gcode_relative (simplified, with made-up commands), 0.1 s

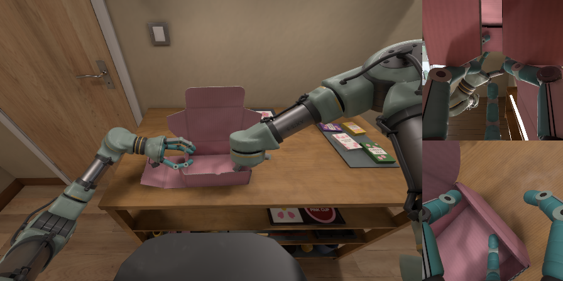R 522 -140 77, 60 -23 -77, -79 -33 -52, 94, tips 0 -56 146, 48 28 146, -45 28 147. L 509 69 100, 2 -96 -27, 86 15 -48, 37, tips 0 27 146, 22 -15 146, -23 -13 146. Base. Head -1 42. Camera 109 0 525, 74 -1 -67, -1 -100 0

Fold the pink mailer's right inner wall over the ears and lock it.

T1 G91 G1 X0.0 Y0.0 Z0.0 A0.0 B0.0 C0.0 S94.1
T1 M100 (middle) -1.2 0.3 0.0
T2 G91 G1 X0.0 Y0.0 Z0.0 A0.0 B0.0 C0.0 S37.8
